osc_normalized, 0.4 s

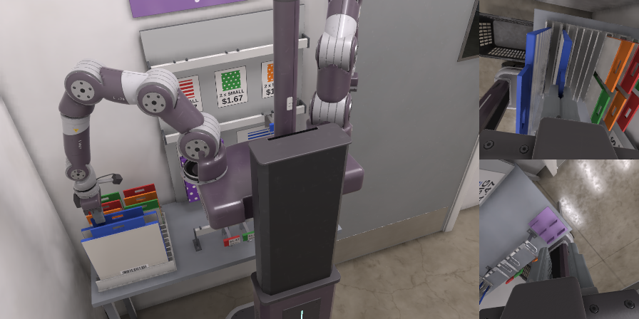R 279 -354 463, 0 0 -100, -49 -87 0, 26. L 189 520 310, 9 0 -100, 100 -2 9, 5. Base. Camera -790 313 1184, 77 -20 -61, -30 -95 -6

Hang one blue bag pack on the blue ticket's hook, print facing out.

[0.001, 0.001, 0.000, 0.000, 0.000, 0.000, 0.46, -0.004, 0.000, 0.066, -0.005, 0.001, 0.002, 1.00, 0.000, 0.000, 0.000]
